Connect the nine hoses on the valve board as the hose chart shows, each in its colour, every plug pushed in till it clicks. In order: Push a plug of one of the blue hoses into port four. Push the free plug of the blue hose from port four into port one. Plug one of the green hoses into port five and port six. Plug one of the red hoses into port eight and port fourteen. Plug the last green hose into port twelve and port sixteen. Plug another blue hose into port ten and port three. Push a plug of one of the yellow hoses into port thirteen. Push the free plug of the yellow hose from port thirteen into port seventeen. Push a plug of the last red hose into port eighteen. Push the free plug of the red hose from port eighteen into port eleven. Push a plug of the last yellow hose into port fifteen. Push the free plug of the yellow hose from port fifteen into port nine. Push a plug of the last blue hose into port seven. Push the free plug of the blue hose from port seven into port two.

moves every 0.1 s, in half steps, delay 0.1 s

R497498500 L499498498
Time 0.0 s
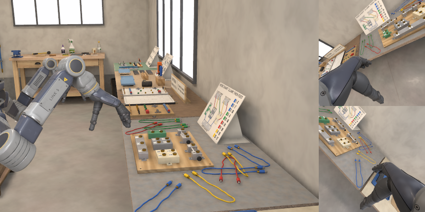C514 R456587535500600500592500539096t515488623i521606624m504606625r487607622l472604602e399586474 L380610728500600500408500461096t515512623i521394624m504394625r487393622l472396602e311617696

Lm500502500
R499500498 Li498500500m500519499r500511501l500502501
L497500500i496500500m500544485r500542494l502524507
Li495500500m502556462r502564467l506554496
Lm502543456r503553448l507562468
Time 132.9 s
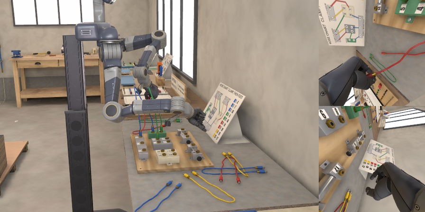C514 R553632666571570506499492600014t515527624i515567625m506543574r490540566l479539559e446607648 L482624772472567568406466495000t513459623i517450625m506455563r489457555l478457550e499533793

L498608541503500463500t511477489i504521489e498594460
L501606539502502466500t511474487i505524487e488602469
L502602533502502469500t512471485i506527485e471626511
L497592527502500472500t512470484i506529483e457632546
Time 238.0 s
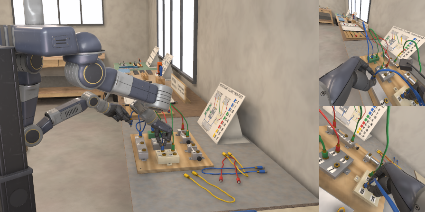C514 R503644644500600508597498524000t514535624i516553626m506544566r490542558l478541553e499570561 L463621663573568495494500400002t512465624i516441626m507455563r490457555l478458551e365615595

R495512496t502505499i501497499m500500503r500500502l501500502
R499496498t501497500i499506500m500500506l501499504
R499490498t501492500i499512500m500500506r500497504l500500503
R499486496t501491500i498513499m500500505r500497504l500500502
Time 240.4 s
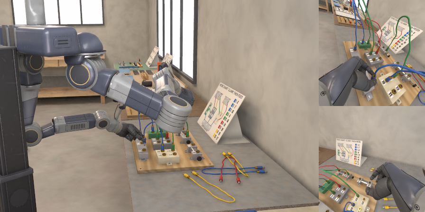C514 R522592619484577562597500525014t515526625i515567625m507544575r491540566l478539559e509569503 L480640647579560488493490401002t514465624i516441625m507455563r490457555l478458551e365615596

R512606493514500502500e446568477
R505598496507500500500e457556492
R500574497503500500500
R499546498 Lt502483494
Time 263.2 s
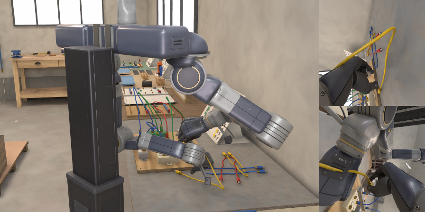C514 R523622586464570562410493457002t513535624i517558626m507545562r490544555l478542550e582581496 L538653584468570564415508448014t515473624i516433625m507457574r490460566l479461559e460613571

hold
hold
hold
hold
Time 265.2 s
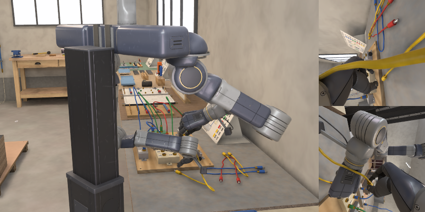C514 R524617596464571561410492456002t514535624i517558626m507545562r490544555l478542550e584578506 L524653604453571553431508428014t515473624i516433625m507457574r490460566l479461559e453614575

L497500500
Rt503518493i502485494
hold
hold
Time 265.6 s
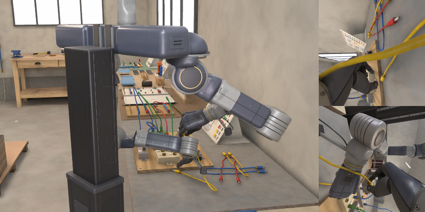C514 R524617596464570561410492456002t514535624i517559626m507545562r490544555l478542550e584578506 L523654605452571552431507428014t515473624i516433625m507457574r490460566l479461559e453614575

R497498500 L493510508502494499500
L487524517502486499500
L485532521500484500500
L487534519500484500500
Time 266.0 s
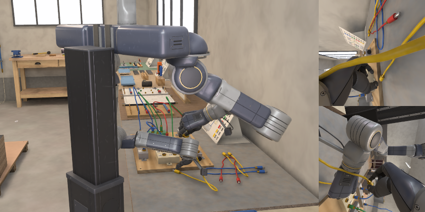C514 R524617596464570561410492456002t513536624i517559626m507545562r490544555l478542550e584578506 L522656606450570550435508424014t515473624i516433625m507457574r490460566l479461559e454614575

L492532513500490500500
L497528502t500496500i500503500
L497524500t500499500i500504500
L497522500t502499500
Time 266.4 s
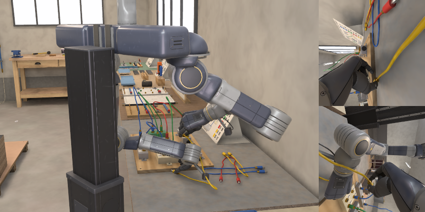C514 R524617596464570561410492456002t513536624i517559626m507545562r490544555l478542550e584578506 L521663609446570546441508420014t513474624i516433625m507457574r490460566l479461559e456614575

Li500504500
L496510501i500504500
Li501505500
L494510502497500500500i501506500
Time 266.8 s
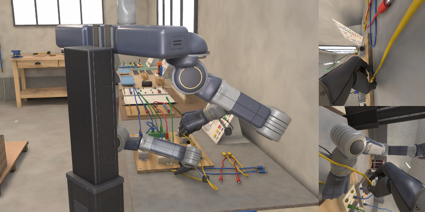C514 R524617596464570561410492456002t513536624i517560626m507545562r490544555l478542550e584578506 L521665609446570547441509420011t510472624i515437626m507457574r490460566l479461559e457614574

Li501506500
L493508500i501507499
L493498500i501508499
R498496501 L493490500i501509499
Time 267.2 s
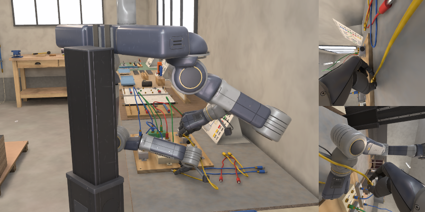C514 R524617596464570561410492456002t513536624i517560626m507545562r490544555l478542550e584578506 L521665609447570547441509420010t511473624i515439626m507457574r490460566l479461559e456614574

R496480501499502498500 L496488501
R496460501495506496500 Lt501494499i501506498
R494434505486518495500e524450512 Lt501480494i503516492m500500497r500500498l500499498
R491416512477528492500e533424525 Lt502472490i504522488r500500497l501500497
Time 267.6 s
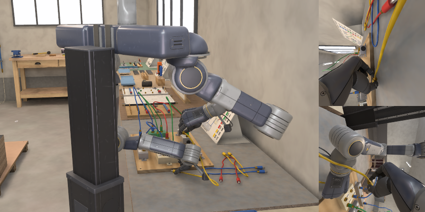C514 R524613597466572561409493458002t513536624i517560626m507545562r490544555l478542550e585576507 L521663609446571546441508419007t515474624i516447626m507457574r490460566l479461559e456614575

R489410518470538490500e534404540 Li505522488m500500497l501499497
R488414524464546492500e527390550 L498496501t504473490i505523488m500500497r500500497l501499497
R487422529461550494500 L495478506496502495500i504524488m500500497r500500497
R485432533459552498500 L491458514492504489500t505473490i505525487m500500497l500500498
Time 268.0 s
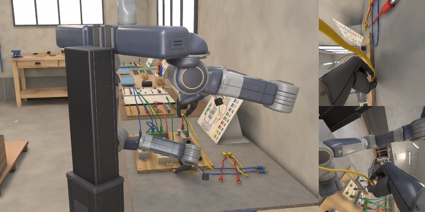C514 R524595600487586550401493487002t513536624i517560626m507545562r490544555l478542550e592555515 L521663609446571546441508420003t513470624i517447625m507456571r490460563l479460556e456614575

R486446538460552502500 L481436531482506479500t504472490m500500497r500500497l500500498
R488456541460550507500e483426555 L474414549473508470500t504468487i506530483m500500497l500500498
R489468543463550510500e478438551 L470404564470510465500t504467486i506531482m500500497r499499497l500499498
R490478544462552513500e475452548 L470402571468512464500m500500497l500499498
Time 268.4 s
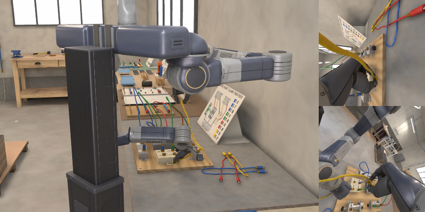C514 R522583607501597523404495527002t513536624i517560626m507545562r490544555l478542550e591535528 L518650615460584537439506421003t514470624i517447625m507456567r491460559l479460553e444615579

R493490545463552517500e478476544 L472402577468512464500t506467486
R495500544467550522500e480492540 L476402579468510464500m500499498r500499498l500499499
R498516541469550525500e487506527 L484404579466510463500
R500528540470552527500e491518522 L494406579462512461500
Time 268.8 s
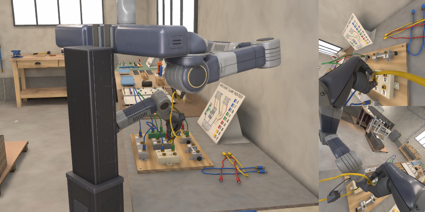C514 R520580617492600496422496563002t513536624i517560626m507545562r490544555l478542550e586528538 L513629632487598516434504425003t511470624i517448625m507456564r490459557l478459551e437614578

R500540537474552529500e495528516 L509412573459512461500t509466485r500498499e674486521
R499550536478550531500t504518494i502482494e499536508 L523418565458512459500e683460557
R501564532482550533500t504522492i502479492 L535426554454514457500
R500576527486550535500t505525489i503475489 L543434545454514457500
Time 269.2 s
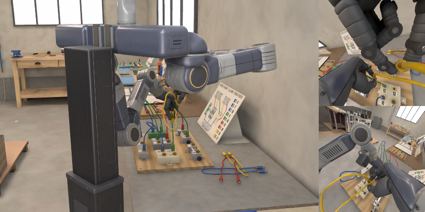C514 R519589625466593484453498588002t513536624i517560626m507545562r490544555l478542550e584533542 L516610647518597485429502430003t512470624i517448625m507455563r490457556l478458551e471611582

R499590523489550535500t505524490i504473488e505576489 L549440536453512460500
R499602518492548536500t505524490e499584488 L548446529457510465500
R499610513495540531500t505527488i506470486 L538456522468506474500t511466485i506529483
R499614508499532523500t506530486i507468483 L525468514479502485500t511469487i505526485m500500499
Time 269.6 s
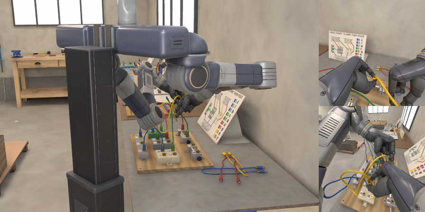C514 R518608632437577494490499599001t513536624i516559626m507545562r490544555l478542550e585549540 L527596655541576450422501437003t511469623i517448625m507455563r490457556l478458551e490597600

R498612504499520513500t506533484i507465481 L515482507491502494500t512469487
R498604501499510506500e462590493 Lt511477492i503519491m500499499l500500499
R498582501e465566496 Lt510484495i502512495
R497554500e473546497 L496500498500498500500
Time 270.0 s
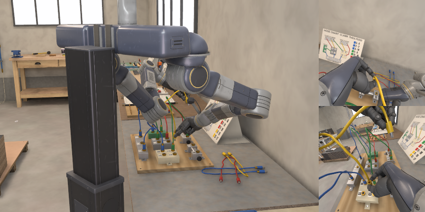C514 R518632634428569504506501600001t513536624i516559626m507545562r490544555l478542550e579572537 L532591657545568442421500438003t512470624i517448625m507455562r490457556l478458551e493593604

R498528497t506532485i506467483e484524499
R500508497t505525490i504474488e496506501 L500498497500500500500t505484495l500500501
Rt504517494i502482493m500500499r499500499 Lt502484496i502515494
Rt504516495
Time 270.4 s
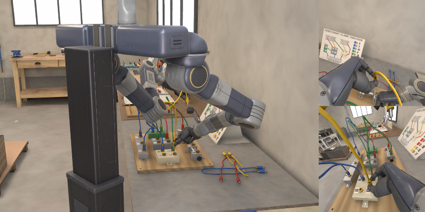C514 R517640634428569504506500600001t513536624i516559626m507545562r490544555l478542550e575579536 L531591657546568443422500438005t519470624i517446625m507454562r490456555l478458550e493593604

Ri502483493 Lt501482494i503516493
Rt504517494i503483494m500500501r500500501
L498500497t501483494
R500496497 L499500496
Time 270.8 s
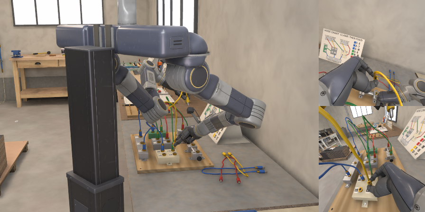C514 R518640634428569504506500600003t514534625i516558626m507545562r489543555l478542550e575578536 L531591657545568443422500438004t518470624i516446625m507454562r490456556l478458551e493593604

hold
hold
hold
Lt500483495
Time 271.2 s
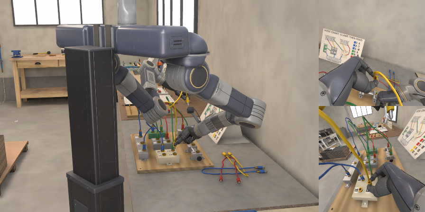C514 R518640634428569504506500600002t514535624i516559626m507545563r490543556l478542550e576578536 L532592657545568443422500438005t518470624i516446625m507454562r490456556l478458551e493593604

R499500498t502515495i503485495
R499506498498500494500t501514495i502486495
R496510498496500491500t501513496i502487496
R496510498496500491500t501512496 Lt501482494i503517493
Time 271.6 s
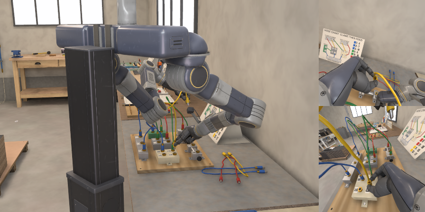C514 R518641634429570504506501600002t514535624i516559626m507545563r490543556l478542550e576577537 L532592657545568443422500438005t516470624i517447625m507454562r490456556l478458551e493593604

R496512498497500492500i502488496 Lt502481494
R499512498t502511497 Lt502480493i503518492
R500510497499500498500 Lt504480493
R499510496i502489497 Lt504479493i503519491
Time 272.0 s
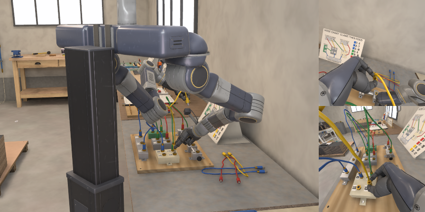C514 R518644634433574502507503600003t514535624i516559626m507545563r490543556l478542550e576575540 L531592657545568443422500438004t514470624i517447625m507454562r490456556l478458551e493593604

R498510497 Lt506479493i501521490
R498508497
R499508496t500513496i501487496 Lt507480493i503519491
Rt500515495i502485495 L500498497t507485495i502514494
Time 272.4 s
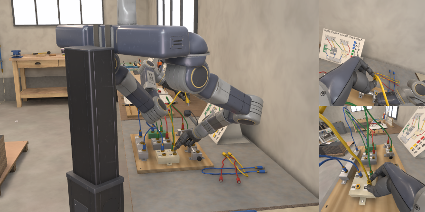C514 R518645634433574502507503600003t515534625i516559626m507545563r490543556l478542550e575577540 L531592657545568443422500438004t512469624i517447625m507454562r490456556l478458551e493593604

Rt500517494i502483494
Rt501519493i503482493
R496506495t501521492i503480491
Rt501521492i504479491
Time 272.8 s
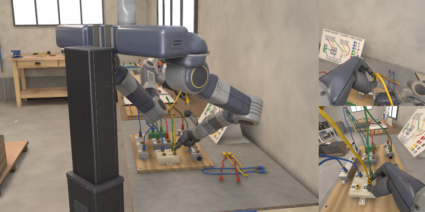C514 R518646634433574502507503600002t515535624i516559626m507545563r490543556l478542550e574577539 L532592657545568443422500438005t514470624i516447625m507454562r490456556l478458551e493593604

hold
hold
hold
R497500500t501525490i497476489 Lt502484495
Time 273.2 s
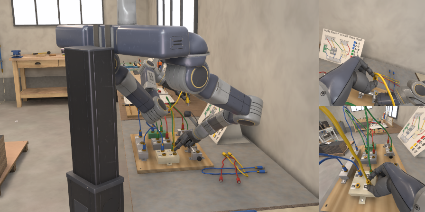C514 R518646634433574502507504600002t515535624i523558626m507545563r490543556l478542550e574577539 L532591656545568443422500438005t516470624i516447625m507454562r490456556l478458551e493593604

R497500500t503533484i499468483
R497506500t504534483i500467482 Lt503482495i503515494
R498512497t506534483 Li503516493
R499516496t507534483 Lt503481494i503517492
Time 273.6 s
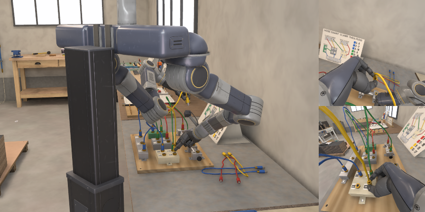C514 R518646634433574502507503600001t513536624i517558626m507545563r490543556l478542550e574577539 L532591656545568443422500438005t515470624i517447625m507454562r490456556l478458551e493593604

R501520494 Lt503481494i502518492
Lt504480493i503518492
Lt504479493i501519491
Li502520491
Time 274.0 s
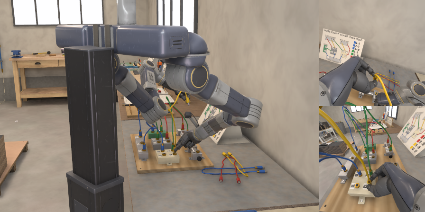C514 R518647634432574502507503600001t515536624i517559626m507545563r490543556l478542550e574579539 L532591657545568443422500438004t514470624i519447625m507454562r490456556l478458551e493593604

Lt505482494i503516493
Lt505484495i501514494
hold
hold
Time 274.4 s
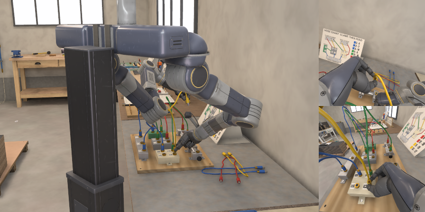C514 R518647634433574502507503600001t515536624i517559626m507545563r490543556l478542550e574579539 L532592657545568443422500438004t514470624i517447625m507454562r490456556l478458551e493593604

hold
Rt504533484
Rt503527488i505472487
Rt502523491i503476490e487524489
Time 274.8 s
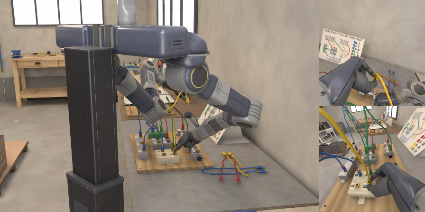C514 R518647634433574502507503600001t515536624i517559626m507545563r490543556l478542550e574579539 L532591657545568443422500438004t514470624i517447625m507454562r490456556l478458551e493593604

Rt502520492i503479491e480540480
Rt501518494i503481493e477542479
R497510492t500516494i501482493e477540482
Rt501515495i503483494e474538482
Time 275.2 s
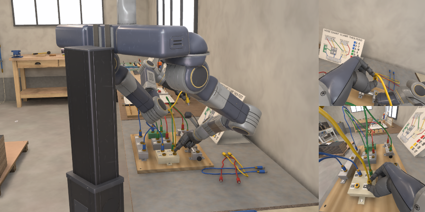C514 R518647634433574503507503600002t515536624i516559626m507545563r490543556l478542550e571585535 L532591657545568443422500438004t514470624i517447625m507454562r490456556l478458551e493593604

Ri502484494e471538484
Rt500514495e467538485
Ri503485495e463538487
Re462536488
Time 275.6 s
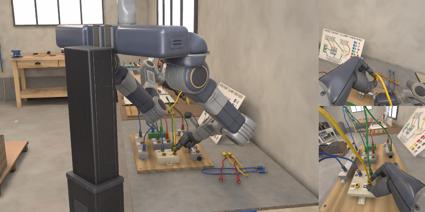C514 R518647634433574503507503600002t515535624i516559626m507545563r490543556l478542550e565592532 L532591657545568443422500438004t514470624i517447625m507454562r490456556l478458551e493593604

Rt500513496e461532491
Rt499513496i501485495e461530494
R495510494e459528495
Ri501486495e459524498
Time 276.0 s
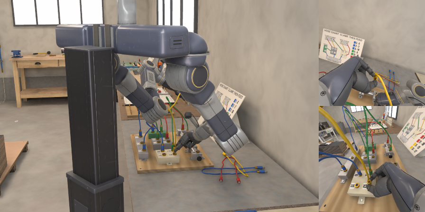C514 R518647634433574503507503600002t515535624i517559626m507545563r490543556l478542550e558599529 L532592657545568443422500438004t514470624i517447625m507454562r490456556l478458551e493593604

R495508494498498497500t500508498i502491498e467518499 Lt506484495
R495502496497500490500t500501500i501498500e485508503 L499500498
R492496499497500482500t501499500i501501500
R492494499499500476500t501498500i500502500
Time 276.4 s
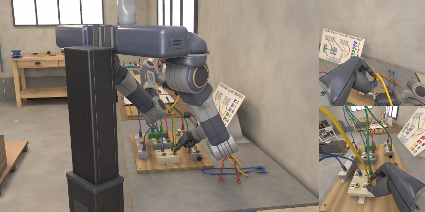C514 R518647634435576502507503600003t515535624i517560627m507545563r490543556l478542550e552603529 L532592657545568443422500438005t515470624i517447625m507454562r490456556l478458551e493593604

R490492497500498470500t501497499i500503499
R489482498498498464500
R490476500498500460500t500498500
R492476499499500458500t499500500i499501500m500499503r500498502l501498502
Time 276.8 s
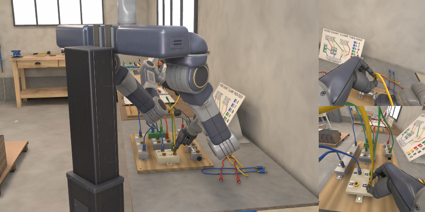C514 R517646634450587501507503600007t516532624i517562626m507545563r490543556l478542550e553602530 L532592657545568443422500438005t516470624i517447625m507454562r490456556l478458551e493593604

R490482497501500457500m500498507r500499503l500499503
R492490499500500456500i499500500m500498507r500498507l501498506
R493496498499500461500t500504501i500494500m499499509r500498508l501498508
hold
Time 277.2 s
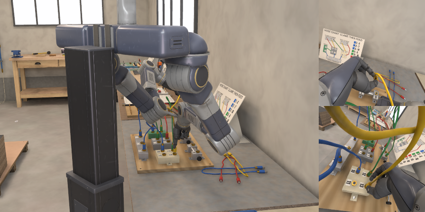C514 R517642634485599500508501600007t515531624i516564626m507543568r490542559l478541554e553600535 L532592657545568443422500438005t516470624i517447625m507454562r490456556l478458551e493593604

Rt500504500i500494500
R500500497t500506500i501494500r500500501 Lt502484495i501513494
Rt500506500i501494500
Rt500501499i500497499
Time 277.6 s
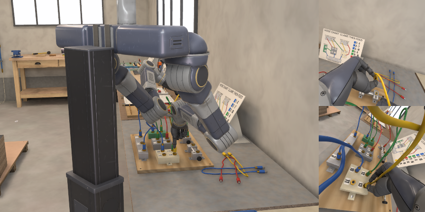C514 R516642634493600500508501600000t515535625i516558626m506543574r490540566l479539560e552599537 L531592657545568443422500438005t516470624i517447625m507454562r490456556l478458551e493593604

Rt501505497i501493497m500500499l500500499
Rt501510496i502489495m500500497r500500497l500500497
R500502497t501513495i502488495l501500497
R500508497t501513496i502488495m500500497r500500497
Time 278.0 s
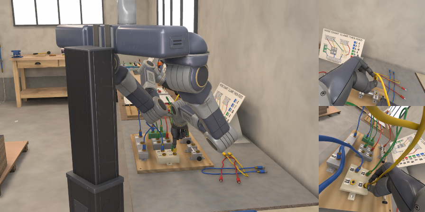C514 R516642634493600500508501600000t515536624i516555626m506543573r490540565l479539559e552599537 L532592657545568443422500438004t515470624i516447625m507454562r490456556l478458551e493593604

R501514494t501511497i501490497m500500497r500500497l501501497
R502520493499500498500t501511496i502489496m500500497
R502526493499500498500t501512496m500500497r500500497
R502532493m500500497r500501497l500500498
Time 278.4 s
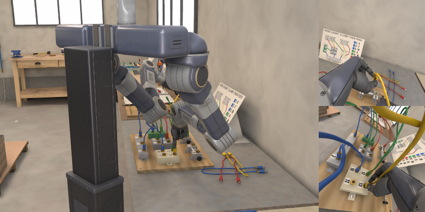C514 R517643634493600501508500600000t515537624i516554625m506543570r490540561l479540555e552599537 L531591656545568443422500438004t515470624i516447625m507454562r490456556l478458551e493593604

R503536490m500500497l500500498
R503538490t500509497i500492497m501500497r500501497l500500498
R505540489t500507498i500494498m500501498r500501499l500501499
hold
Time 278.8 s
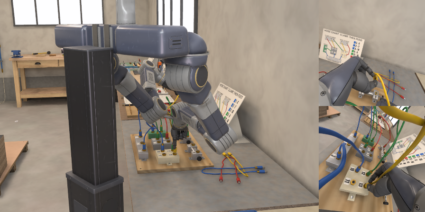C514 R516644635493600503508498600000t516537624i517554625m506544566r490541558l479540553e551600536 L531591656545568443422500438004t515470624i516447625m507454562r490456556l478458551e493593604

Rm500500501r500501501l500501501
hold
hold
R501512494t500506499i501495499m500500501r500500501l501500501e505494506
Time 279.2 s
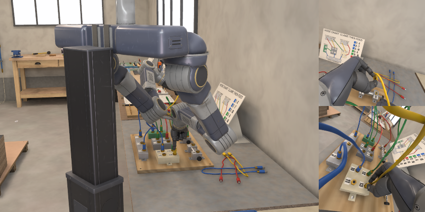C514 R516645635493600502507498600000t516536624i516554625m506544566r490542559l478541553e551600536 L531592657545568443422500438004t515470624i516447625m507454562r490456556l478458551e493593604

R497496500t499501500i500501500m500500502r500500502l500500502
R498492501t499494500i499508500m500500505
R500488497t499491500i498512500r500497504l501498504
R509476496t500491500i499512500m500501504r500497504l500498504
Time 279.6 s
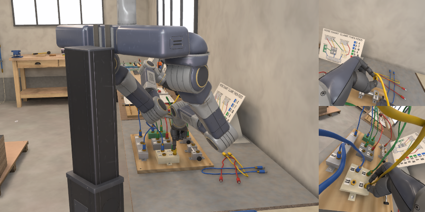C514 R516644635493600500508501600003t515533624i516558625m507544570r490542561l478541555e552599538 L532592657545568442422500438004t515470624i516447625m507454562r490456556l478458551e493593604

R519468496t500494500i499507500m500500502
R529454489t500498500i500502500m500500502r500500502l500500502
R534442482 L500502497t502484495
R529444482m500500501r500501501 L504514502
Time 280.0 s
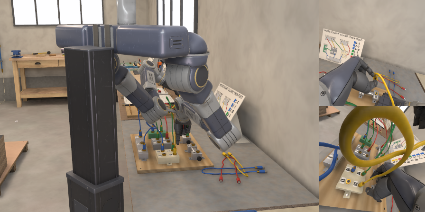C514 R521635633493600500508500600014t515526624i515567625m507544573r490539565l478539559e555598537 L531592657545568443422500438004t515470624i516447625m507454562r490456556l478458551e493593604

R523450481r500501501 L506530505498500501500
R539442482 L510556510497500502500
R561430485e538476494 L516576515495500504500
R585440497500498500500e544468495 L521588519496500505500t503483495i503515494
